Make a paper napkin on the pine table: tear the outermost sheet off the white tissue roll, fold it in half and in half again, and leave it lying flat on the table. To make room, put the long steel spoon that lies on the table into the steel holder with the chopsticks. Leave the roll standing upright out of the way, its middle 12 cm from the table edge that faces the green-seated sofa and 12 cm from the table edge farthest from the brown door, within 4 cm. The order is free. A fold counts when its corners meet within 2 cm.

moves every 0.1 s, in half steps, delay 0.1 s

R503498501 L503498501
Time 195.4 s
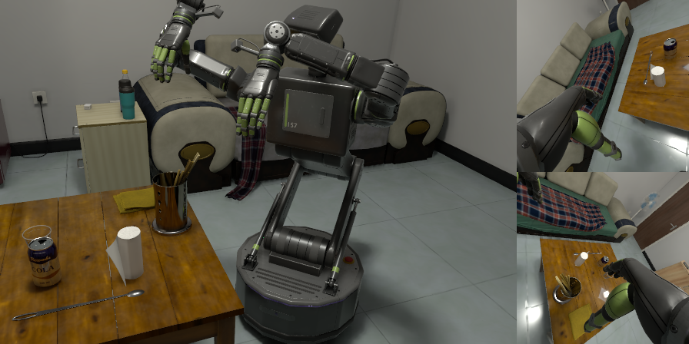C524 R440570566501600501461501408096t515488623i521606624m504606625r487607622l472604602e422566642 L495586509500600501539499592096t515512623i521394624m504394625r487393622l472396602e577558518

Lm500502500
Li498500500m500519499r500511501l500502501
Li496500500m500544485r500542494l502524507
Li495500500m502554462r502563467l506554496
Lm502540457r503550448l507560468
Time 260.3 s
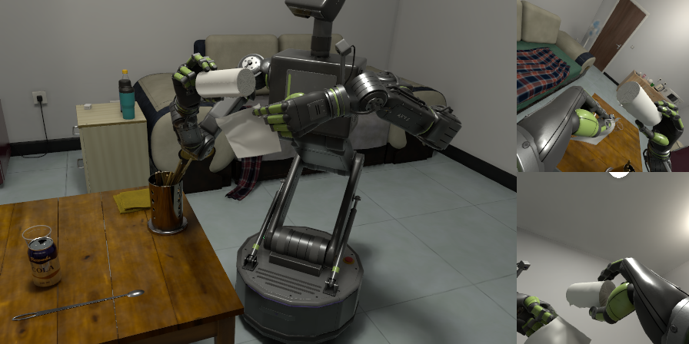C524 R472554486552490415476403497051t515510624i524574625m507577626r490543556l478542551e452629585 L499566470418532547548494587000t515461625i518448626m506455563r490457556l478458551e609581507

L507492500
L507494500498500497500
L507494500498500497500
L507492500498498497500
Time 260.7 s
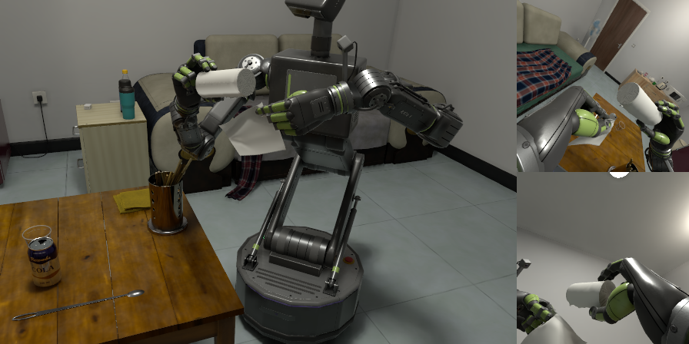C524 R472554486552490415476403497051t515510624i524574625m507577626r490543556l478542551e452629585 L501565469419534547548494588000t515461625i518448626m506455563r490457556l478458551e610579508

L507492500498498497500
L507492500498500497500
L506494499498500497500
L504492500498500497500
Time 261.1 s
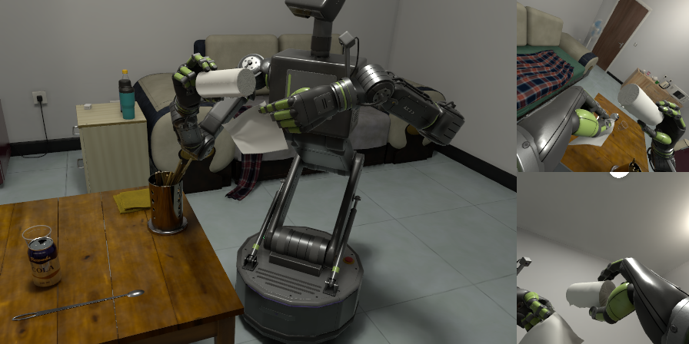C524 R472554486552490415476403497051t515510624i524574625m507577626r490543556l478542551e452629585 L503564469419537546547494588000t515461625i518448626m506455563r490457556l478458551e610578508

L506492501
L504494502499500498500
hold
hold
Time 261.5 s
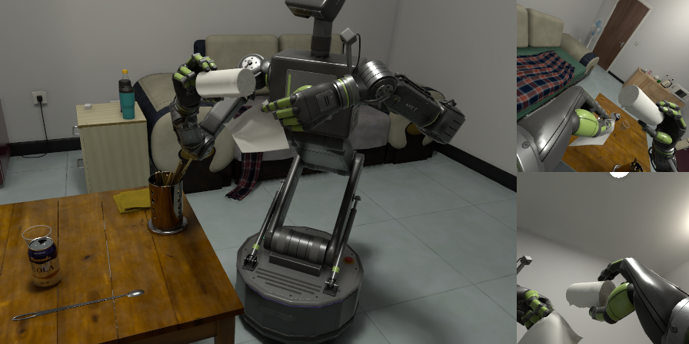C524 R472554486552490415476403497051t515510624i524574625m507577626r490543556l478542551e452629585 L503563468420539545547494588000t515461625i518448626m506455563r490457556l478458551e610577508

R499498503
hold
hold
hold
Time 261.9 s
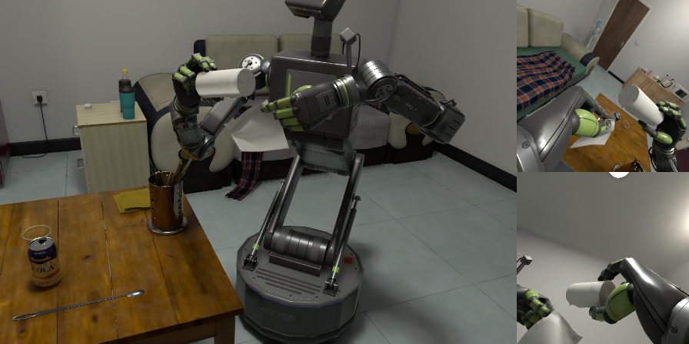C524 R472554486552490415476403497051t515510624i524574625m507577626r490543556l478542551e452629585 L503563468420539545547494588000t515461625i518448626m506455563r490457556l478458551e610577508

hold
hold
hold
hold
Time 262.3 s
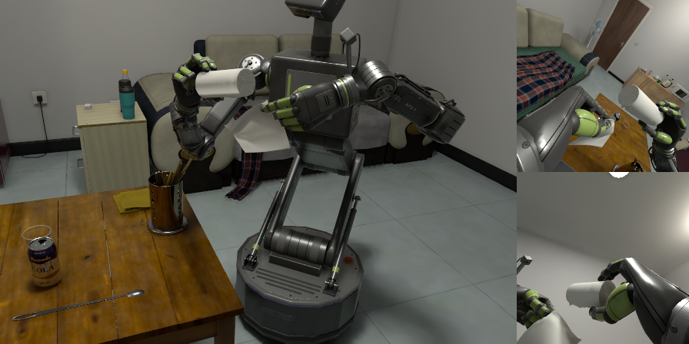C524 R472554486552490415476403497051t515510624i524574625m507577626r490543556l478542551e452629585 L503563468420539546547494588000t515461625i518448626m506455563r490457556l478458551e610577508

hold
hold
hold
hold
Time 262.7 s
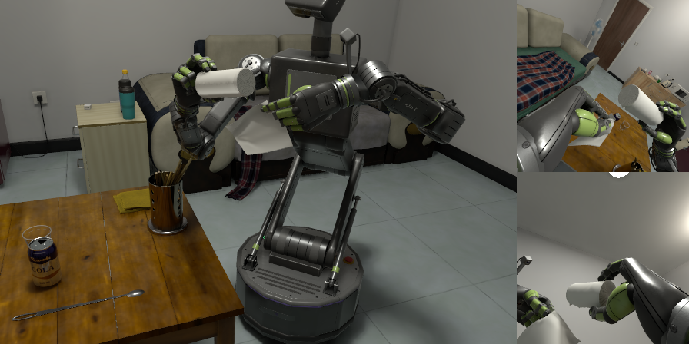C524 R472554486552490415476403497051t515510624i524574625m507577626r490543556l478542551e452629585 L503563468420539546547494588000t515461625i518448626m506455563r490457556l478458551e610577508

R501500502502500503500 L504504502499500498500
R499504503505498509500 L506510501498500497500
R498508501508496516500 L510522501496502493500
R497514499513496520500 L513530499492502491500
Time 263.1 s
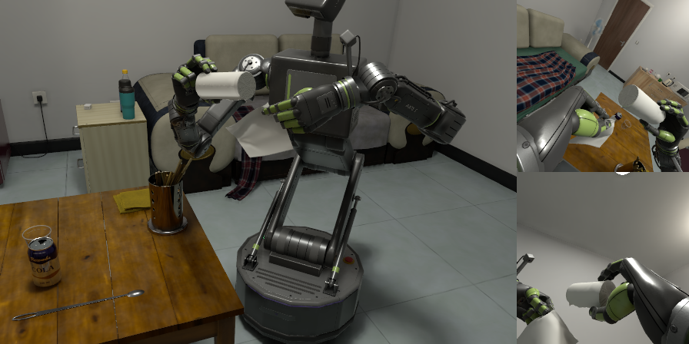C524 R472556486553494416481402494051t515510624i524574625m507577626r490543556l478542551e449628586 L504565468421541545547494588000t515461625i518448626m506455563r490457556l478458551e611577508

R494518499517496527500 L520538497491502489500
R494522499519496531500 L521542499491504489500e517506501
R494522499519496531500 L521544499491504489500
R494522499521494530500 L522544498490502487500
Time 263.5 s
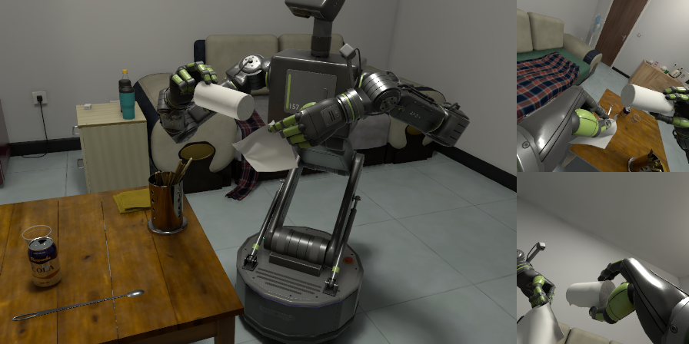C524 R471561485555516418501402481051t515510624i524574625m507577626r490543556l478542551e437618590 L508575467425550544549496587000t515461625i518448626m506455563r490457556l478458551e614579508

R493522497522494531500 L522546498492502486500
R495522496520496532500e466434509 L520544497492504486500
R496526498519496531500 L520544497490504487500
R496530498519496531500 L521544499490502487500
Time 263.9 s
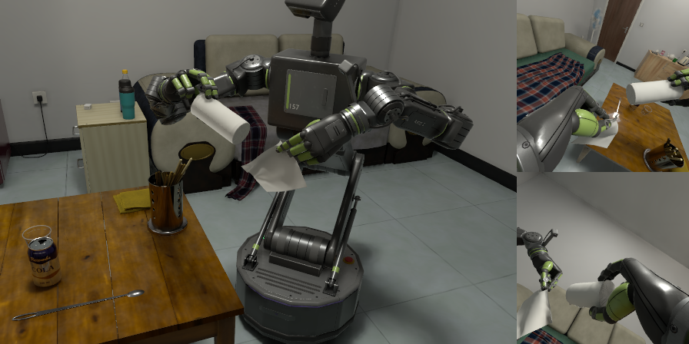C524 R469568484551541424524409467050t515510624i524574625m507577626r490543556l478542551e428604593 L513586466432560542550497586000t515461625i518448626m506455563r490457556l478458551e617581509

R497540495520498532500 L521544499490502487500
R497550492520502532500 L522546498490504487500
R497560492519504531500 L520546497491504489500
R497566492519504531500e495468496 L520544497491502489500
